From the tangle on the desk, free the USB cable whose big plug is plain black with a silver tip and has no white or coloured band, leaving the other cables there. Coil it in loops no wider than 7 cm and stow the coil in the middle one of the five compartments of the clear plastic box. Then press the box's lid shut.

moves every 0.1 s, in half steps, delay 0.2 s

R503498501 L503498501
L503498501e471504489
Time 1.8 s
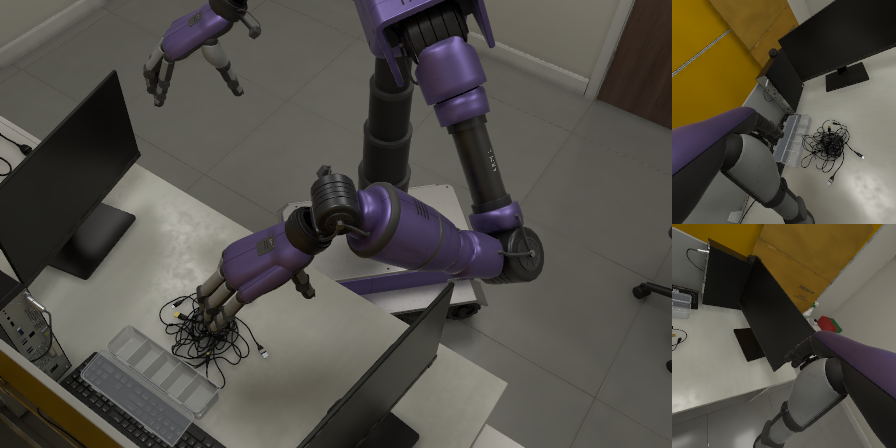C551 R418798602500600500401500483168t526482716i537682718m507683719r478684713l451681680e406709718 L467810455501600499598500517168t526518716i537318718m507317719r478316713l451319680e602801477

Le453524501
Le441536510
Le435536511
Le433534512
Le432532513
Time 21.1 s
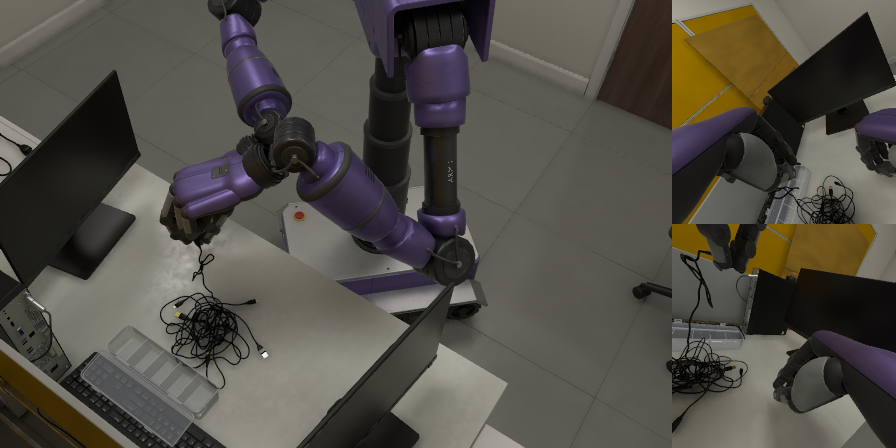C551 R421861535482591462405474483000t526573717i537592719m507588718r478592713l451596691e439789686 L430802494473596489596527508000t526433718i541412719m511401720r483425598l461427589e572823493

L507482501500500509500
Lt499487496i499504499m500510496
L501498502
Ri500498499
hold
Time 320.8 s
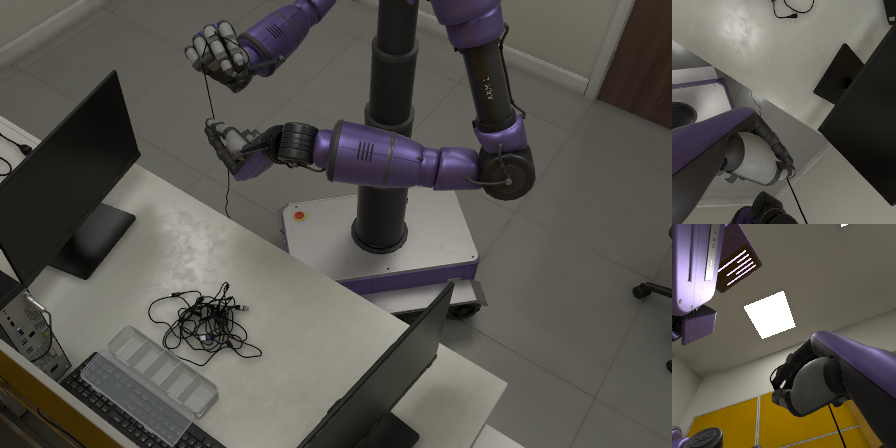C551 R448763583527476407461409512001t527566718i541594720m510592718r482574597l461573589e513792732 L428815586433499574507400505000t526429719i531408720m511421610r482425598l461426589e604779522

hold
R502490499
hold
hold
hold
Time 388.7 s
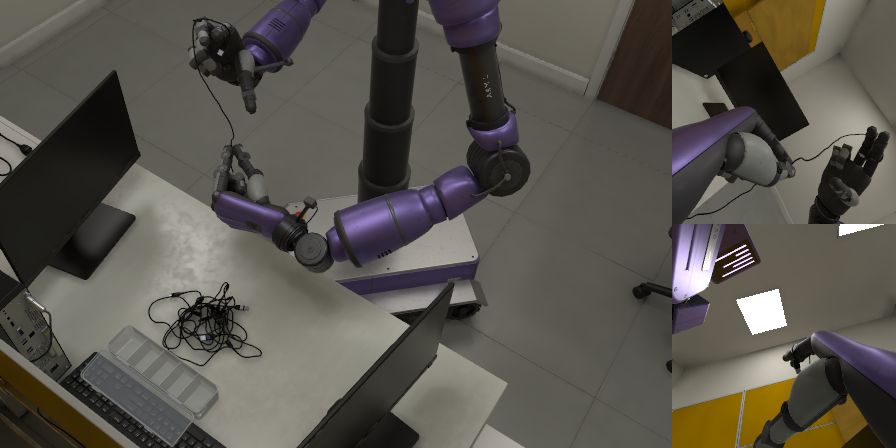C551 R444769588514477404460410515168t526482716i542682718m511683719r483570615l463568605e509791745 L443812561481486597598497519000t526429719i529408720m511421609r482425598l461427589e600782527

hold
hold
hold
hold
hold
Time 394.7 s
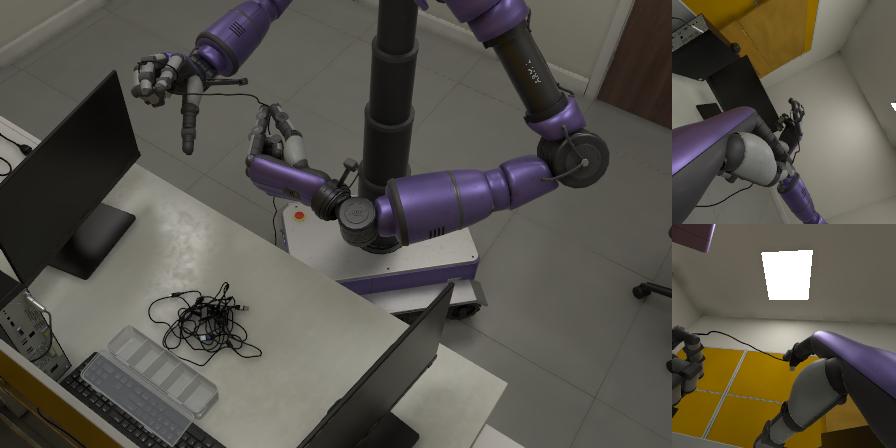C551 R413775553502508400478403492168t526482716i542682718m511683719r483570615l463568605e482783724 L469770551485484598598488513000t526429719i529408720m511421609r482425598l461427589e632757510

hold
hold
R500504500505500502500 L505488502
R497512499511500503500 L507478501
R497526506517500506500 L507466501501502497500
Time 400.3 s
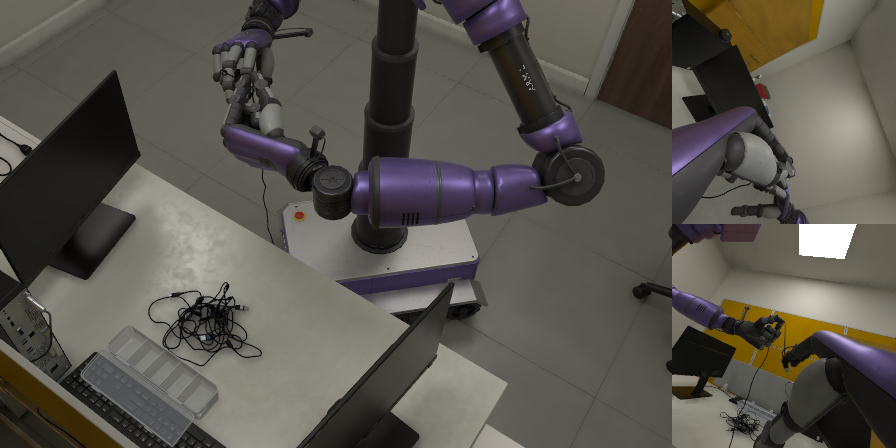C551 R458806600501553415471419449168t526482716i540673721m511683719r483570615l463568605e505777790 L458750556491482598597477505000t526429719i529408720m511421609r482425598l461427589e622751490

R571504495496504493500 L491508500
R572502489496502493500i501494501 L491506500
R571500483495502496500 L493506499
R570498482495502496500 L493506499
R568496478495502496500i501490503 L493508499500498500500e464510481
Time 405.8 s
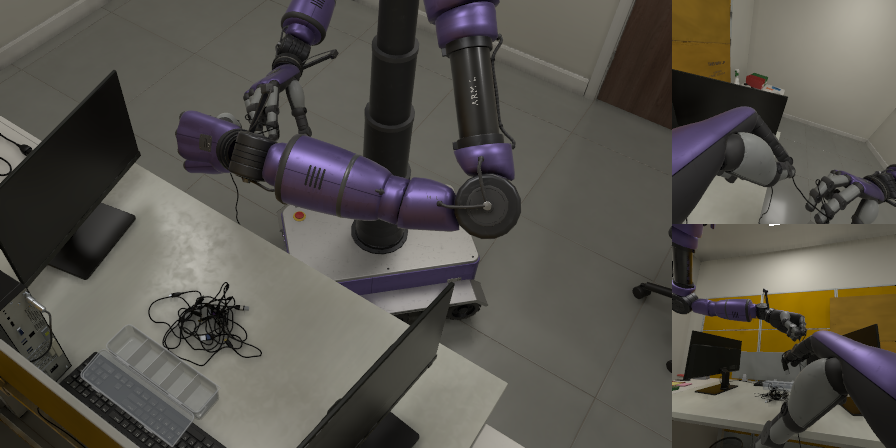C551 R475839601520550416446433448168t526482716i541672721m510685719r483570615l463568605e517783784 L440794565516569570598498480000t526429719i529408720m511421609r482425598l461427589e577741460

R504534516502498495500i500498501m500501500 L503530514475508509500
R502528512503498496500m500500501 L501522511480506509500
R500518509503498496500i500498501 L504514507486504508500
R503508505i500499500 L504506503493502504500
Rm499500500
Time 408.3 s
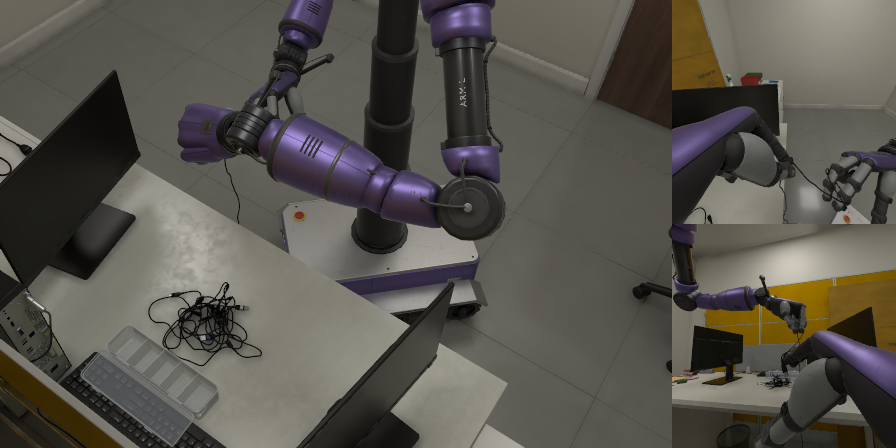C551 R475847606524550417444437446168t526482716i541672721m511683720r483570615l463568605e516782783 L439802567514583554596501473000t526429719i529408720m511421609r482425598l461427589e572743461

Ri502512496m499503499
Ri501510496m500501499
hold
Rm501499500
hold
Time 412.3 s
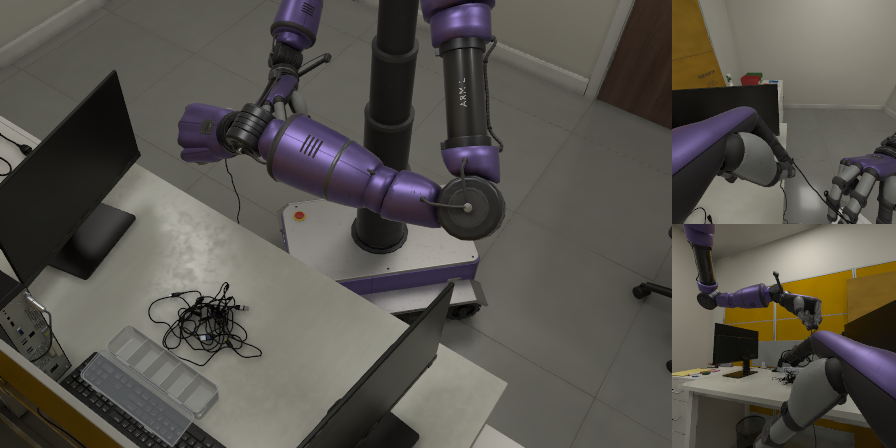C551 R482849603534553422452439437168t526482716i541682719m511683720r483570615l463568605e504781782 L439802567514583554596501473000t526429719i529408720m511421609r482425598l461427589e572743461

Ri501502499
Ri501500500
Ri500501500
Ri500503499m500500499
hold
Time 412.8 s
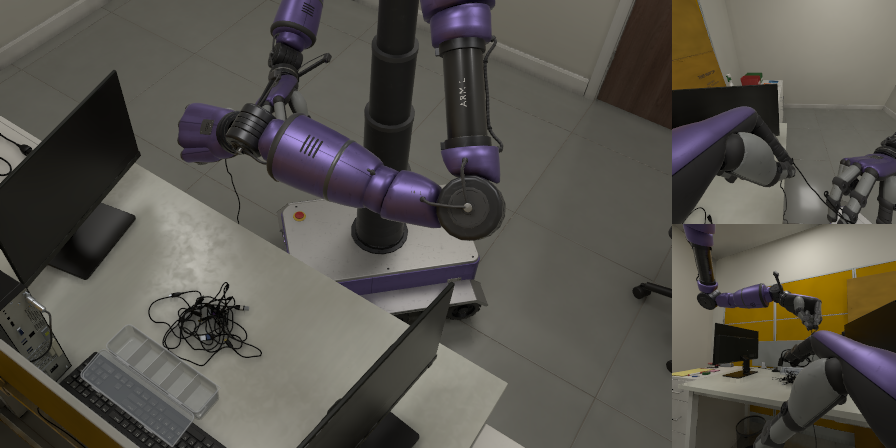C551 R482849603534553422452439437168t526482716i542681719m511683720r483570615l463568605e504781782 L439802567514583554596501473000t526429719i529408720m511421609r482425598l461427589e572743461

hold
Ri500499500
hold
R508496493497500499500 L502496499
R514492483494502497500 L502490499503500501500
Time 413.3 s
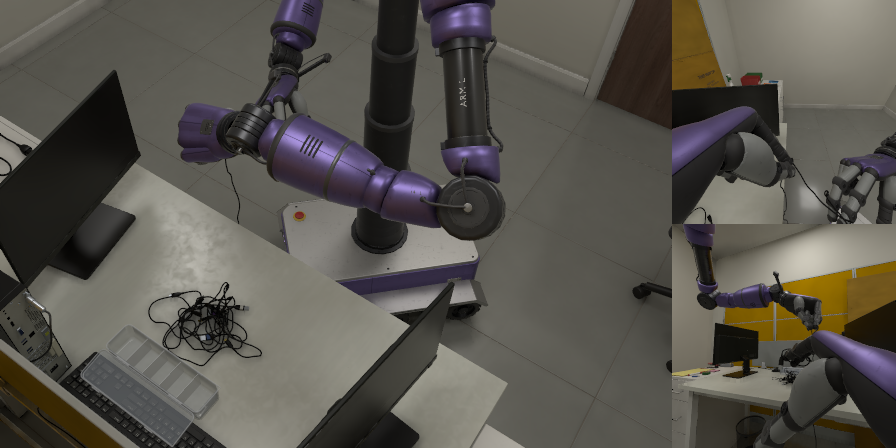C551 R482849603534553422452439437168t526482716i542683718m511683719r483570615l463568605e504781782 L439802567514583554596501473000t526429719i529408720m511421609r482425598l461427589e572743461

R521486468487504493500 L500484500505500502500
R528478457481504490500 L497480499507500501500
R532472450480504488500 L495476498509500500500
R528468448479506487500 L494474497510498501500
R526462449477506488500 L495474498510498501500
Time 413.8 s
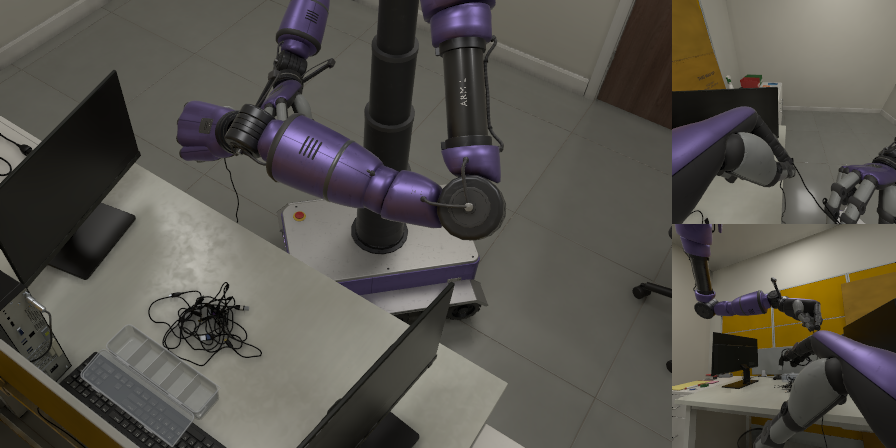C551 R487844594535540415446435447168t526482716i542683718m511683719r483570615l463568605e512786773 L438798567514580558596503473000t526429719i529408720m511421609r482425598l461427589e572742461

R527460450478506489500 L498474501510498501500
R524456452480504488500 L497474502510498501500
R520454454480504488500 L496474500510500501500
R516452459478504489500 L496474500512500500500
R517450461478504489500i500499500 L496474500512498500500
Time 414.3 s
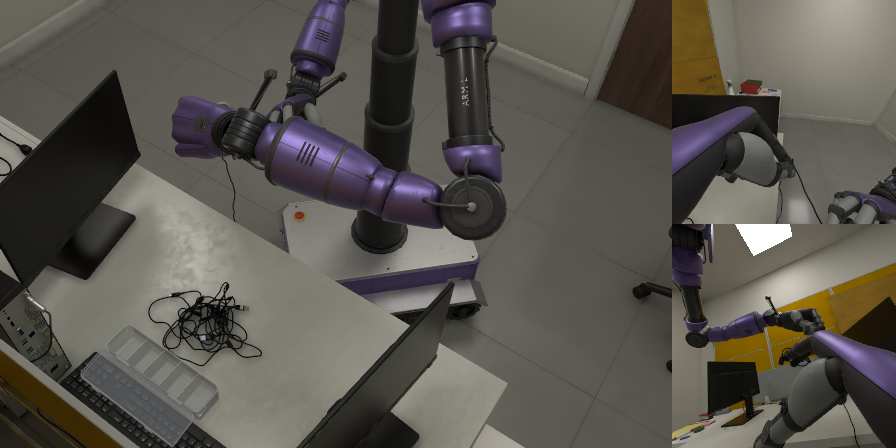C551 R492832580534517408436432464168t526482716i542683718m511683719r483570615l463568605e523791757 L436791568513575565596506474000t526429719i529408720m511421609r482425598l461427589e572742461

R516448463478502489500i500498501 L497474502510498501500
R514444464478502489500i500496501 L497472502511498503500
R511442466478502489500i499494502 L497474502511498503500
R509442467478502489500i499494502 L497474502510498501500
R508442470478502489500i500495501 L497474502510498501500
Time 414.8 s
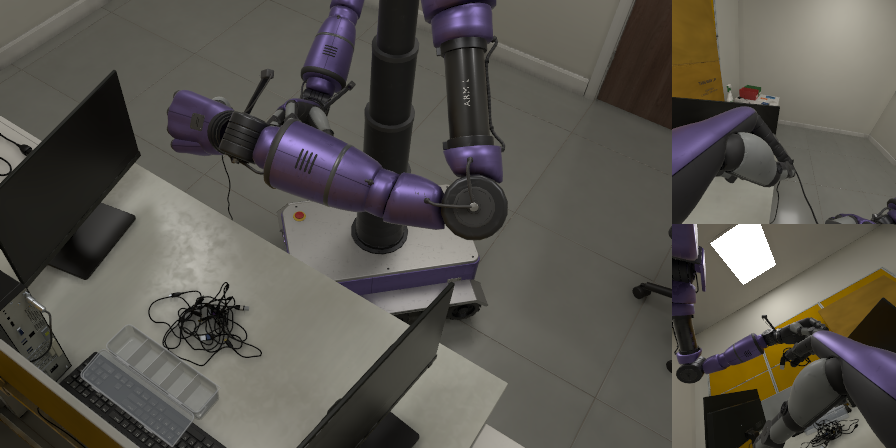C551 R495817571532495405429432480168t526482716i541680719m511683719r483570615l463568605e529793742 L435784569511569572597510476000t526429719i529408720m511421609r482425598l461427589e574743461

R509440475478502489500i500495501 L497472502510498501500
R506438478478502489500 L497474504511498503500
R504436479476502490500i500496502m500501501 L497472504511498503500
R504436479477502492500i500495502 L497472504510498501500
R504436482477500492500i501496501e472496449 L497472502510498501500
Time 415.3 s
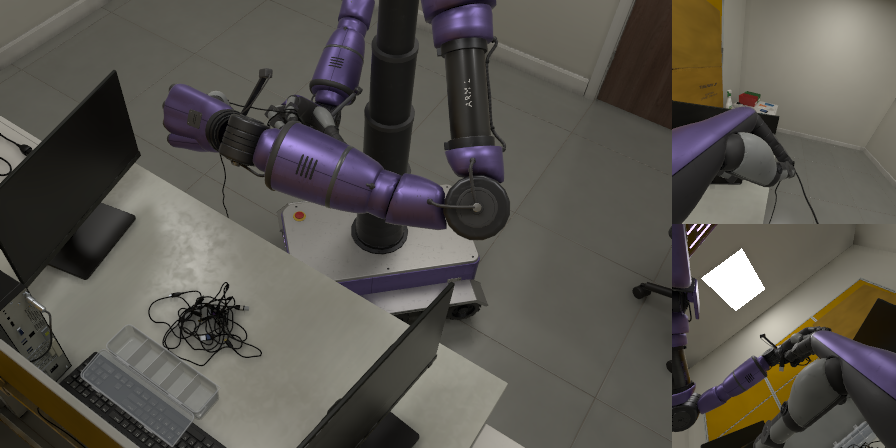C551 R496798564527469409422438497168t526482716i540674721m511683719r483570615l463568605e534793728 L433776570508562578597514479000t526429719i529408720m511421609r482425598l461427589e575745463

R501434486476500490500i501498500e450496455 L497472502511498503500
R499434489476500490500i501501499e443496456 L497472504511498503500
R500434491476500493500i501502499e444494453 L498472505513498502500
R498434492476500495500i501500500m499500499e443490452 L497472504513498502500
R499436494476500495500e441488453 L497472502511498503500
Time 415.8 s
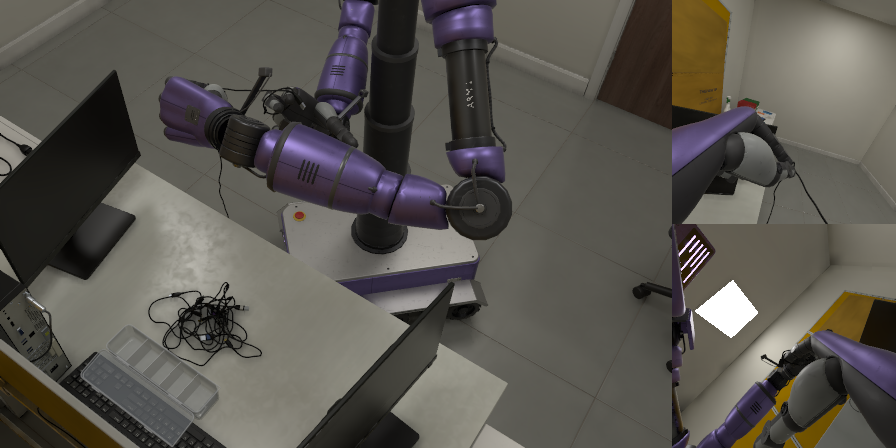C551 R495781561522450417417446511168t526482716i541672721m511683720r483570615l463568605e528792717 L431769571506555583597517482000t526429719i529408720m511421609r482425598l461427589e576748466

R498440497478498494500i500498501e440486454 L497474504509498504500
R497454499482498496500i499496501e448488460 L500480504508498502500
R500466500487498498500i499497501m500501500e459490468 L501484502505500502500
R503482501494498501500 L501492502504500500500
Ri500499500 L501496502503500501500
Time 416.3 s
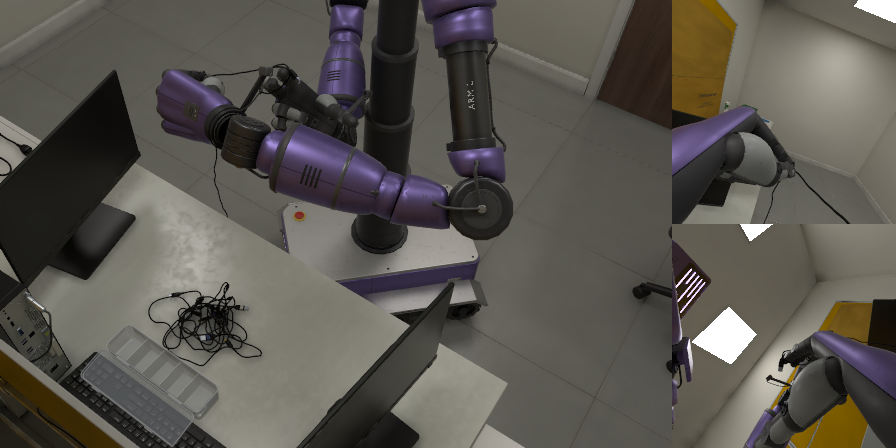C551 R493765561518433428414455522168t526482716i541671721m511683719r483570615l463568605e519790709 L430762572503548588597521485000t526429719i529408720m511421609r482425598l461427589e577751468

hold
Ri501500500
Ri500499501
Rm501500500
Ri500498500
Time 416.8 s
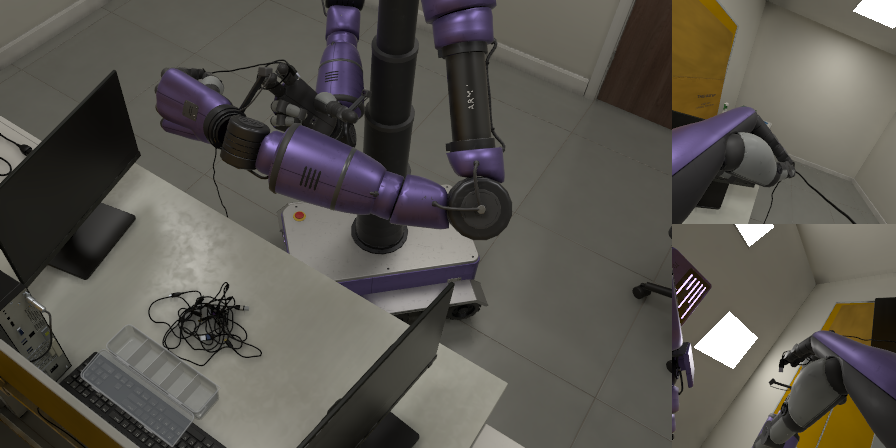C551 R493764561518432429414454521168t526482716i541672721m511683719r483570615l463568605e518789708 L429761572503547588596522485000t526429719i529408720m511421609r482425598l461427589e577751469

Ri501500500
Ri501504499m500501500
Ri502509497
Ri501509497m499501500
Ri501508497
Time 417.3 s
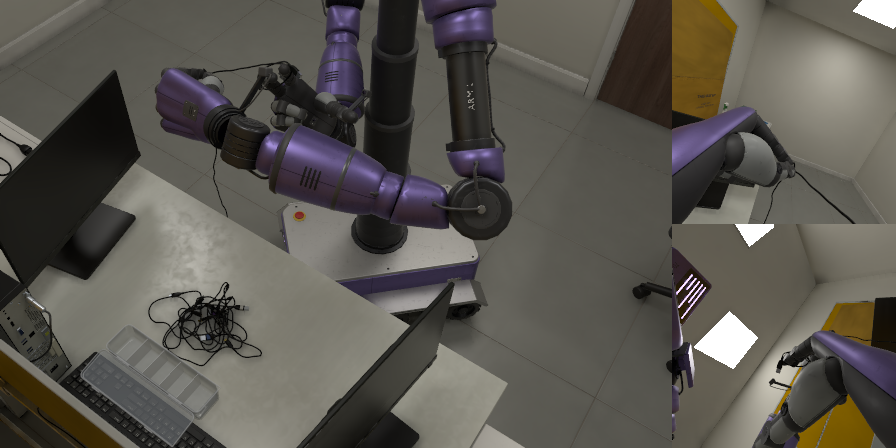C551 R493764561519432429414454521168t526482716i541673721m512683719r483570615l463568605e518789708 L429761572503547588596522485000t526429719i529408720m511421609r482425598l461427589e577751469

Ri501511496
Ri501512496
Ri501513496
Ri501512496
Ri501508497
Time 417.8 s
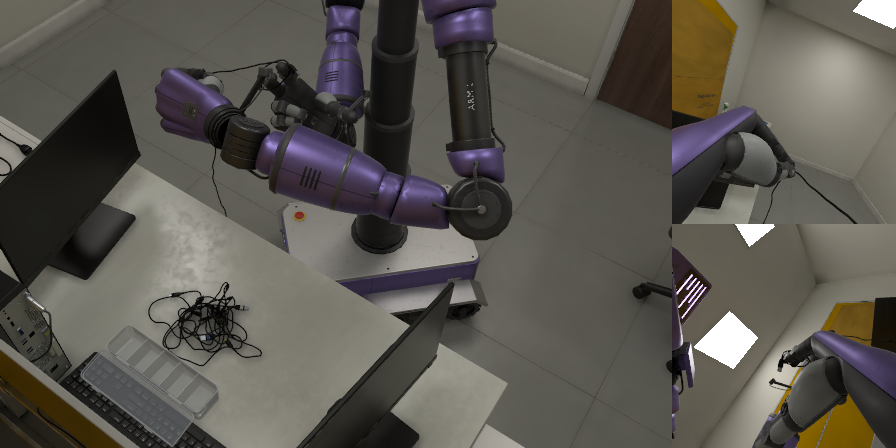C551 R493764561519432429414454521168t526482716i541680719m511683719r483570615l463568605e518789708 L429761572503547588596522485000t526429719i529408720m511421609r482425598l461427589e577751469

Ri500499500
Ri500496501
Ri500498501
Ri500503499
Ri500505499
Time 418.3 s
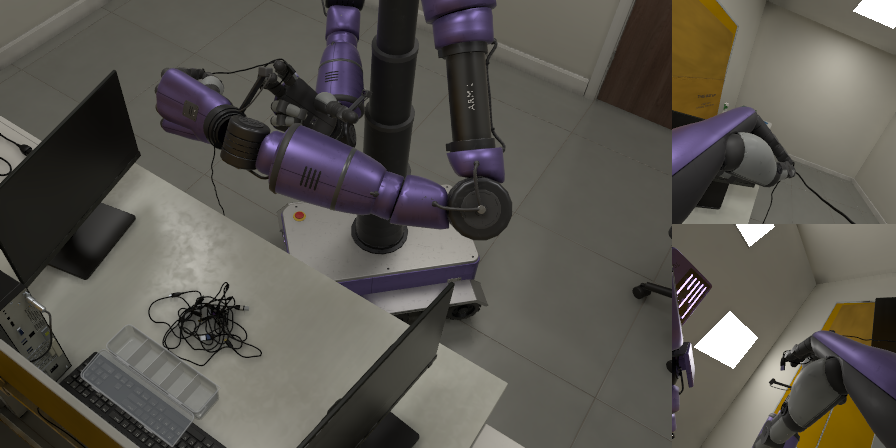C551 R493764561519432429414454521168t526482716i541679720m511683719r483570615l463568605e518789708 L429761572503547588596522485000t526429719i529408720m511421609r482425598l461427589e577751469

hold
hold
hold
hold
Ri501505498
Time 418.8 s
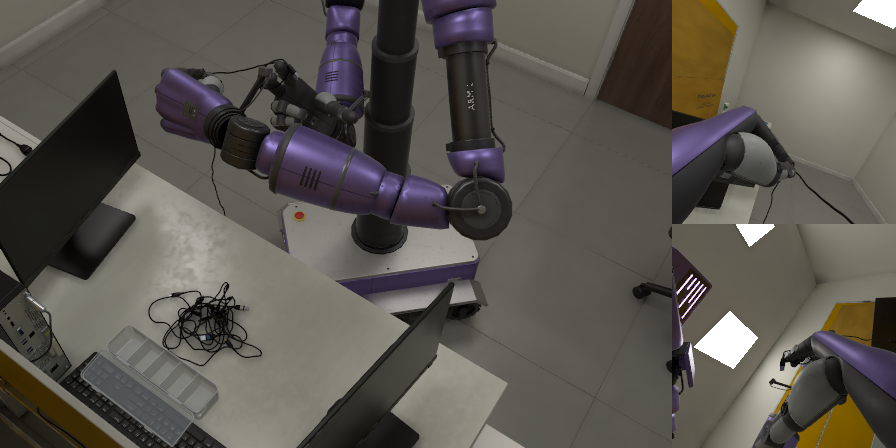C551 R493764561519432429414454521168t526482716i541679719m511683719r483570615l463568605e518789708 L429761572503547588596522485000t526429719i529408720m511421609r482425598l461427589e577751469

Ri501506498
Ri501507498m500499500
Ri501507498
Ri501503499
Ri500498501m500501500
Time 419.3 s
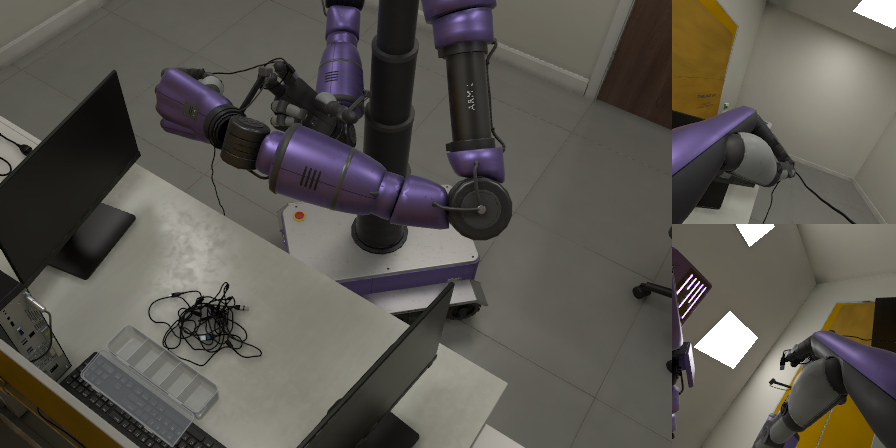C551 R493764561519432429414454521168t526482716i542684718m511683719r483570615l463568605e518789708 L429761572503547588596522485000t526429719i529408720m511421609r482425598l461427589e577751469

Ri500497501m500501500
hold
Ri500499501
hold
hold
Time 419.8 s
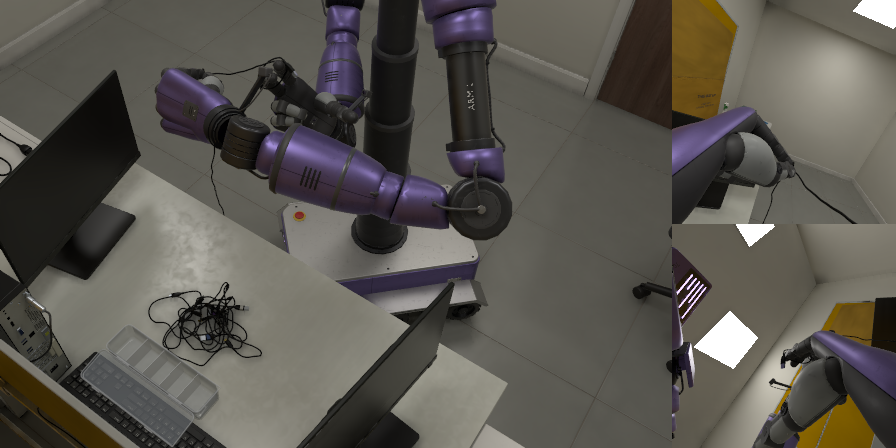C551 R493764561519432429414454521168t526482716i542683718m511683719r483570615l463568605e518789708 L429761572503547588596522485000t526429719i529408720m511421609r482425598l461427589e577751469

hold
Ri500502499
Ri500503499
hold
Ri500505498
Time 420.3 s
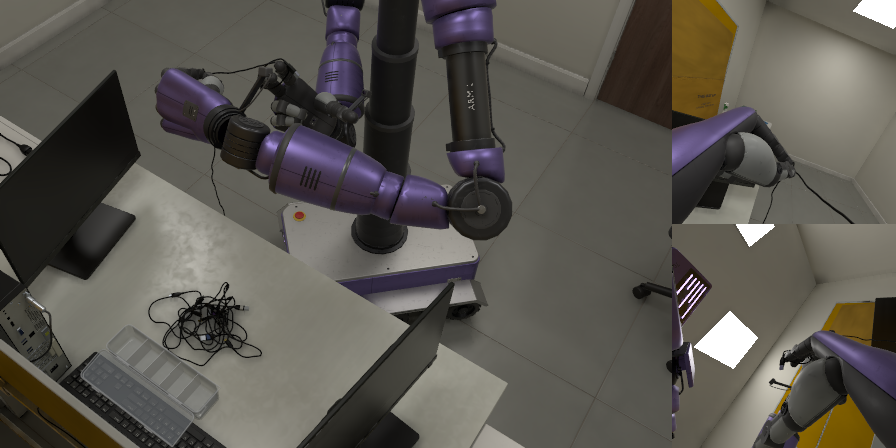C551 R493764561519432429414454521168t526482716i541679720m511683719r483570615l463568605e518789708 L429761572503547588596522485000t526429719i529408720m511421609r482425598l461427589e577751469

Ri500504499
hold
hold
Ri501500500
Ri500499501
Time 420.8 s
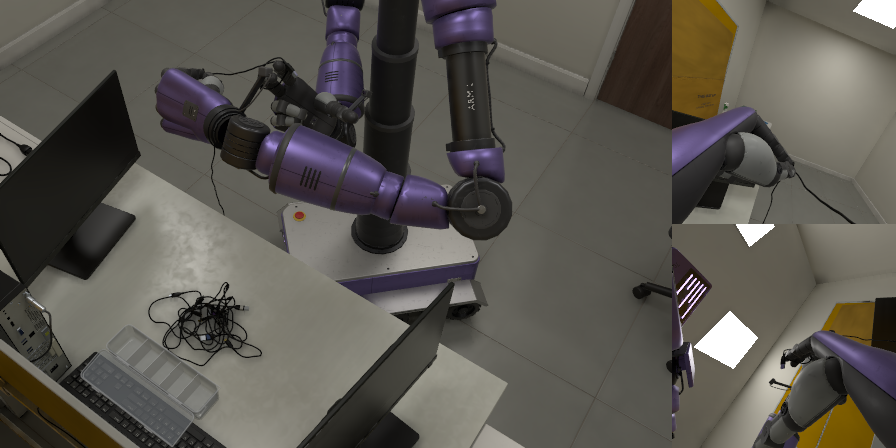C551 R493764561519432429414454521168t526482716i541684718m511683719r483570615l463568605e518789708 L429761572503547588596522485000t526429719i529408720m511421609r482425598l461427589e577751469

Ri500498501
hold
hold
hold
hold
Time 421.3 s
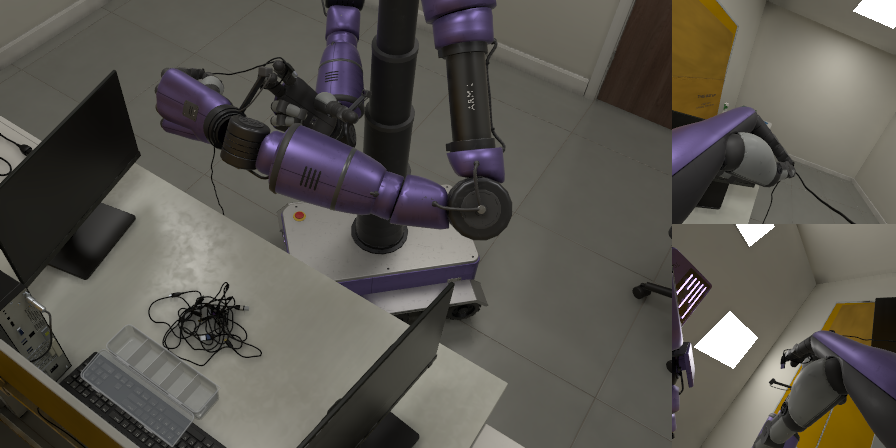C551 R493764561519432429414454521168t526482716i541683718m511683719r483570615l463568605e518789708 L429761572503547588596522485000t526429719i529408720m511421609r482425598l461427589e577751469

hold
Ri501500500
R500498509502500499500e481500506 L504502500
R498496522507498501500e461504540 L504512500500498500500
R491494537516496500500e449506581 L506524499502494499500
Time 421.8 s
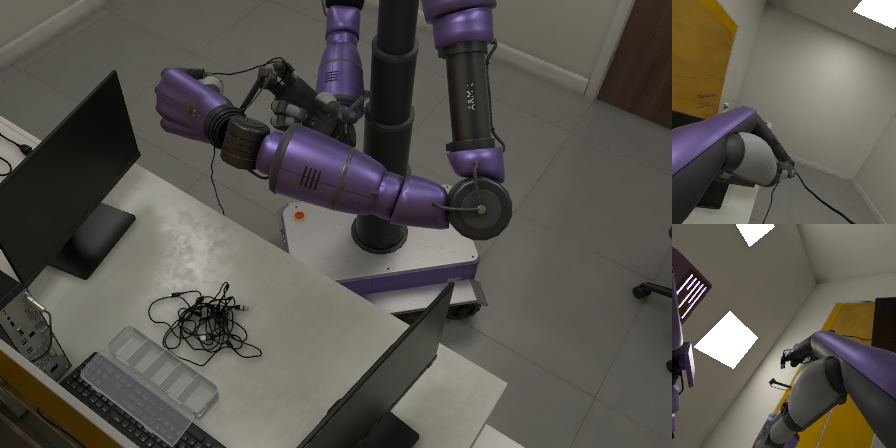C551 R493764562518432429414454521168t526482716i542683718m511683719r483570615l463568605e517790709 L429761572503547588596522485000t526429719i529408720m511421609r482425598l461427589e577752469

R483490551522496499500e451506612 L508536502503492498500
R476486555525496500500 L511542503505492497500
R469484547528496501500 L512544500504492495500
R461484533528498501500 L511544496504490495500
R457486522525500500500 L513546495504490495500
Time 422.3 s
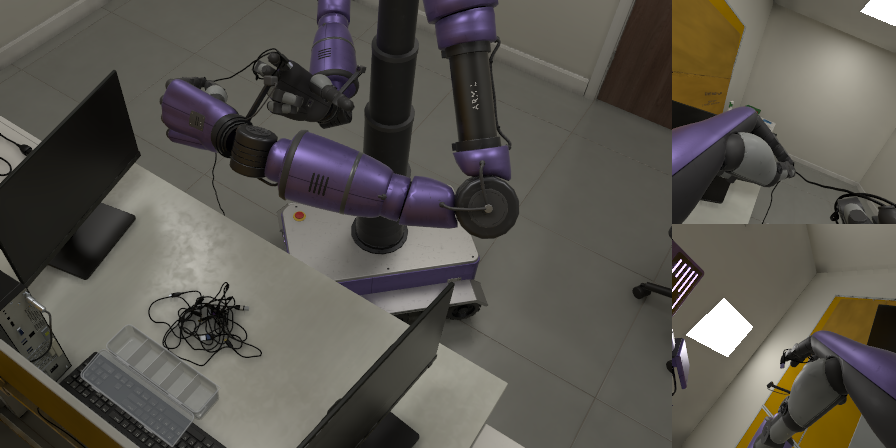C551 R489762571521446418412453509168t526482716i542683718m511683719r483570615l463568605e508791739 L430770572499545590597520491000t526429719i529408720m511421609r482425598l461427589e584755474

R454490512524502498500e491492558 L515546498503490494500
R451494502526504497500i499500500e498494542 L515544498505488493500
R450500493527504499500e498496529 L517542497504488491500
R449506487526504497500 L518542495506488490500
R455508486521506497500i500499500 L516536496507490492500
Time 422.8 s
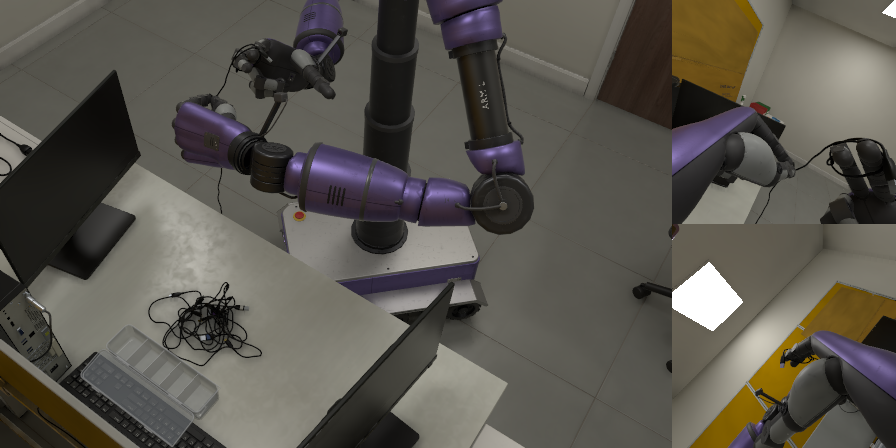C551 R477761573522469407411454495168t526482716i541683718m511683719r483570615l463568605e506789757 L433782571492540591599515502000t526429719i529408720m511421609r482425598l461427589e593757480

R468508488517506497500 L515526498503492494500
R480506493511506499500 L512514500502496495500
R492502498m501500500 L507506501499498498500
hold
hold
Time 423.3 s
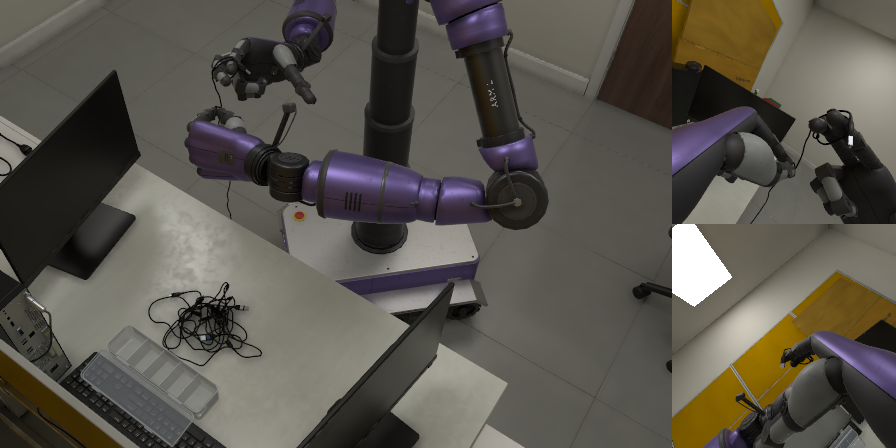C551 R467764570520484403410457489168t526482716i541682718m511683719r483570615l463568605e508789759 L435789571487537592599508511000t526429719i529408720m511421609r482425598l461427589e599758483

R503498501501502502500i500501500
hold
Rm500500499
hold
hold
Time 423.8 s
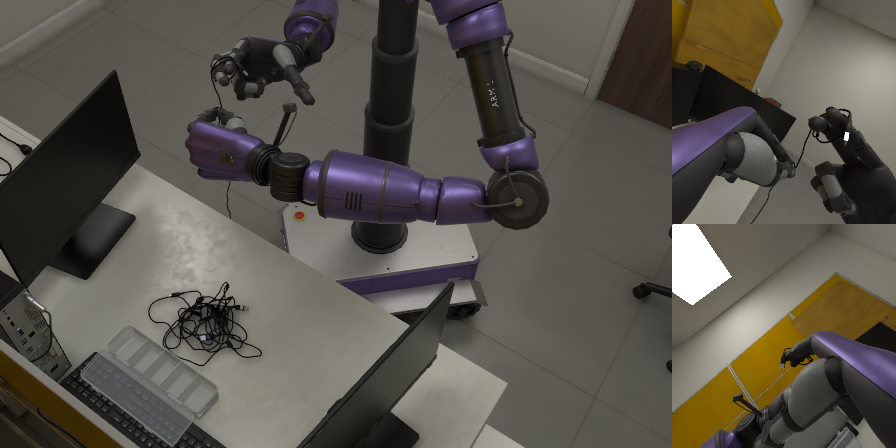C551 R467764570518485403410457490168t526482716i541683718m511683719r483570615l463568605e510789758 L435789571487538592599508511000t526429719i529408720m511421609r482425598l461427589e599758482

hold
Ri501499500
hold
Rm500501501
hold
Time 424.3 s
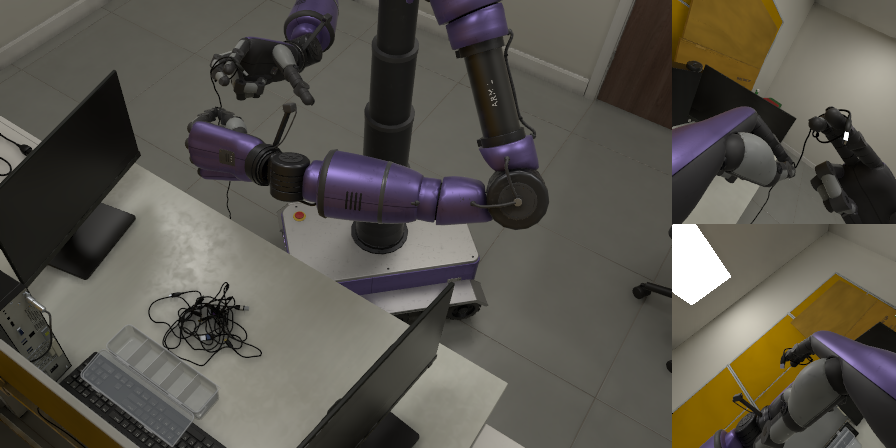C551 R467764570518485403410457490168t526482716i541682718m511683719r483570615l463568605e510789758 L435789571487538592599508510000t526429719i529408720m511421609r482425598l461427589e599758482

hold
hold
Lt502480492i502515494m500501503r500501503l501501503
Rm499500500 Lt501500497i500498498m500502507r500502507l501502506
Lt500513499i498485499m500502516r500506512l502506511
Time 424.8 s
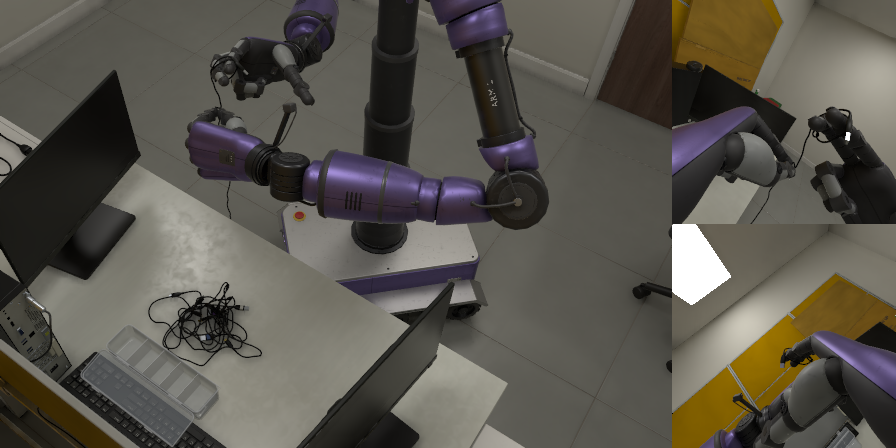C551 R467764570518485403410457490168t526482716i542682718m511683720r483570615l463568605e510789758 L435789571487538592599508510000t526429719i529408720m511421610r482425598l461427589e599758482

Lt500517500i498483500m500501510r500503513l501503511
Lt499518501i498483500
Rm501500500 Lt500507500i499493500m500500504r500500504l501500503
Lt500501500i499499500m500500504r500500502l501500502
Lt500498500i500502500m500500504
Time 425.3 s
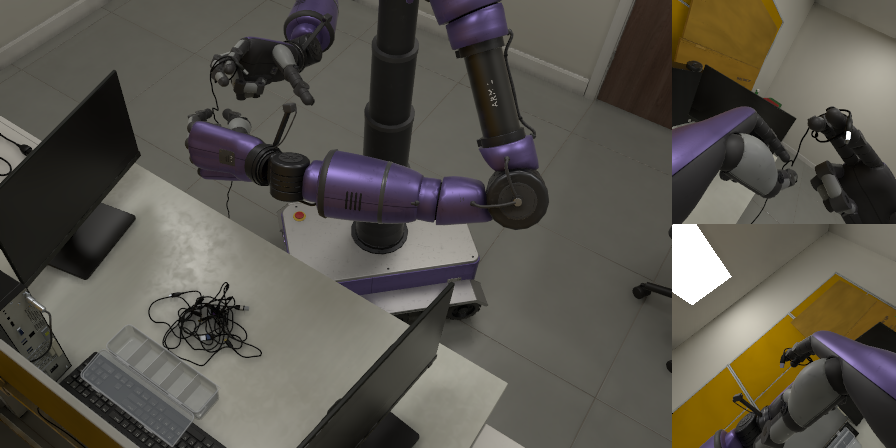C551 R467764570518485403410457490168t526482716i542682718m510683720r483570615l463568605e510789758 L435789571487538592599508510014t526447718i527390719m511423623r483429614l462431603e599758482

L504500500m499500503
L503502501498500501500t500499500r500500501
L503508501497500502500m500500502
L503514505495502503500m500500501
L503520510492502507500
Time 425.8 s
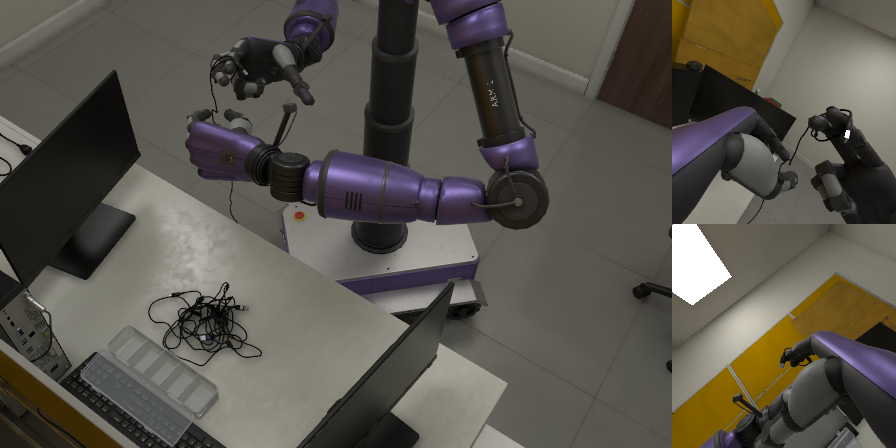C551 R467764570518485403410457490168t526482716i542682718m511683720r483570615l463568605e510789758 L435789571487538591599509510012t526446718i527390719m511424629r483429615l463431604e599758482

L503524517489502509500
L501530522486502508500
L500532525486502508500
L500530525487502510500
L502528524489502509500
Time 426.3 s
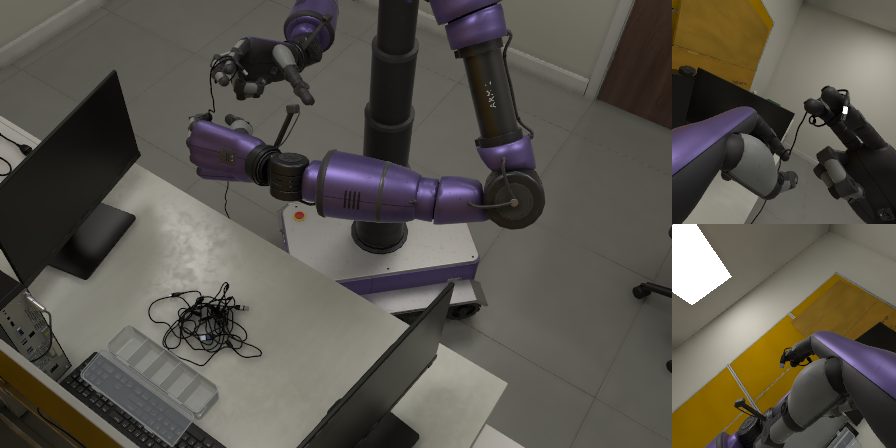C551 R467764570518485403410457490168t526482716i542682718m511683720r483570615l463568605e510789758 L435797574487546588599516507012t526446718i527391719m511424630r483429616l463431604e597761485

L502522520490502506500
L503514514493500504500m499500500
L502506508495500503500i501500500
L504502503
Lm499500500
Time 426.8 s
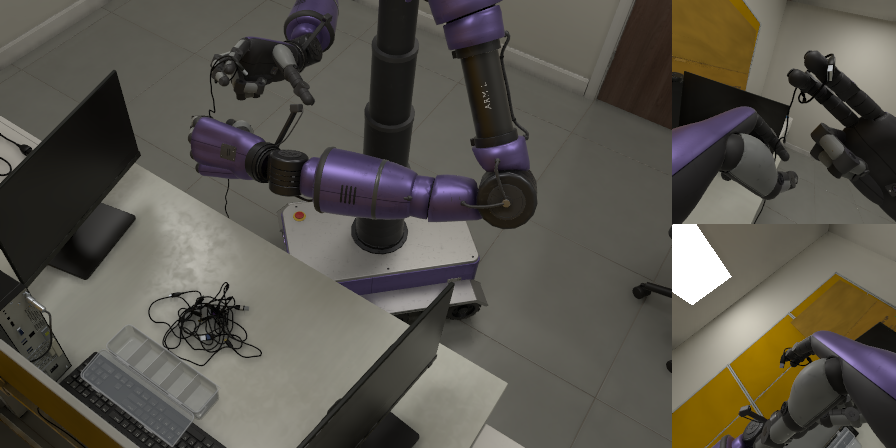C551 R467764570518485403410457490168t526482716i542682718m511683720r483570615l463568605e510789758 L434804580485553584597522503012t526446718i528391719m510424630r483429616l463431604e596763488

hold
hold
Lm499500500
Li501500500
Lm498500500
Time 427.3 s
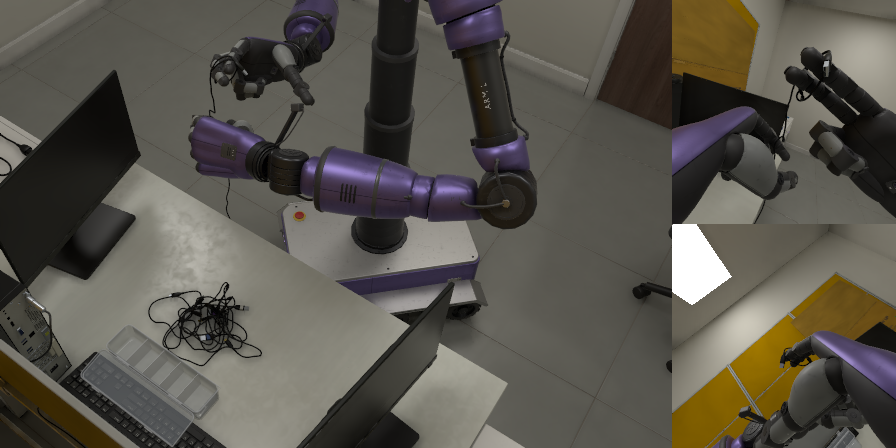C551 R467764570518485403410457490168t526482716i542682718m511683720r483570615l463568605e510789758 L434804579485553583597522503012t526446718i529391719m509424630r483429616l463431604e596763487

Li501500500
Li501500500m498500500
hold
Lm498500500
Li500499500
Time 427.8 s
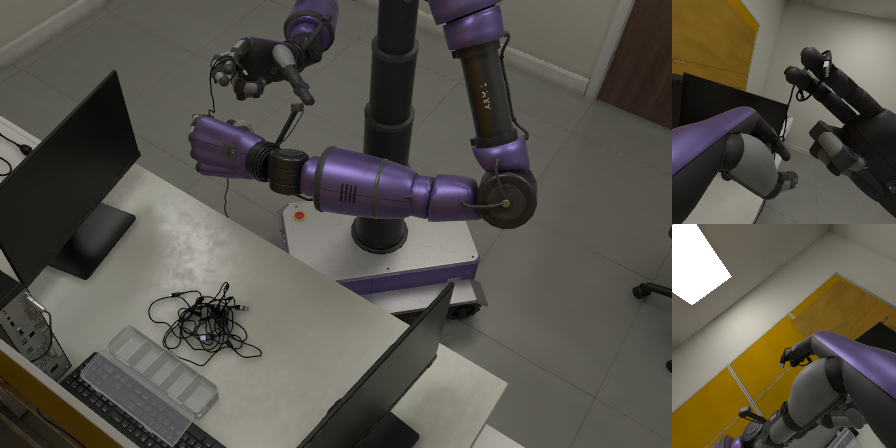C551 R467764570518485403410457490168t526482716i542682718m511683720r483570615l463568605e510789758 L434804579485553583597522503012t526446718i531392719m507423630r483429616l463431604e596763487

Li500499500m498501500
Li501499500m498501500
Lm497501499
Li501498500
Li501498500m497500499
